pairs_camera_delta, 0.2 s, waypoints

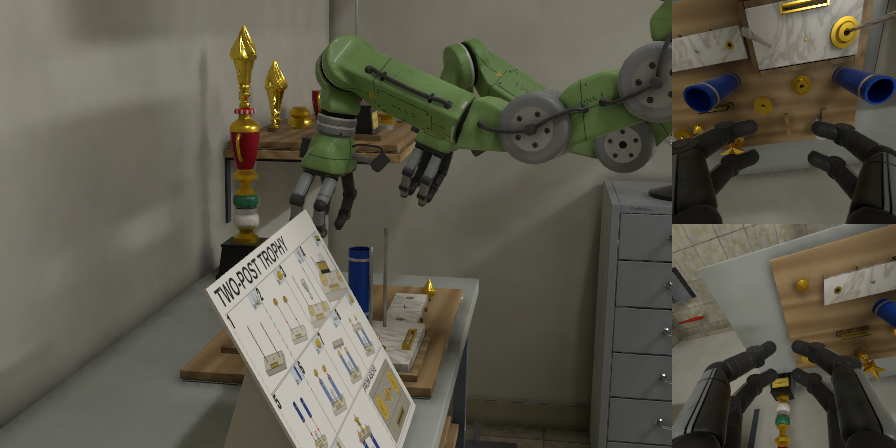R 149 -57 1911, -32 89 32, -40 18 -90, 16, tips 18 -16 146, 18 16 147, -18 16 146, -18 -16 147. L -26 7 1601, -16 96 24, -36 17 -91, 54, tips 19 35 135, 18 -35 135, -18 -35 135, -18 35 135. Base. Camera 1270, 0 -98 -19

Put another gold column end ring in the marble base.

R: position x=+0 y=+0 z=-1 rotation rx=-0.2 ry=+0.1 rz=+0.1 grip=-1 thumb thumb_x=+0 thumb_y=-1 thumb_z=+1 index index_x=+0 index_y=+1 index_z=+0 middle middle_x=+0 middle_y=+0 middle_z=+0 ring ring_x=+0 ring_y=+0 ring_z=+0 | L: position x=-4 y=+53 z=-5 rotation rx=-1.1 ry=+4.5 rz=-2.2 grip=+1 thumb thumb_x=+0 thumb_y=+0 thumb_z=+0 index index_x=+0 index_y=+0 index_z=+0 middle middle_x=+0 middle_y=+0 middle_z=+0 ring ring_x=+0 ring_y=+0 ring_z=+0 | base forward=+0 left=+0 turn_left=+0.0
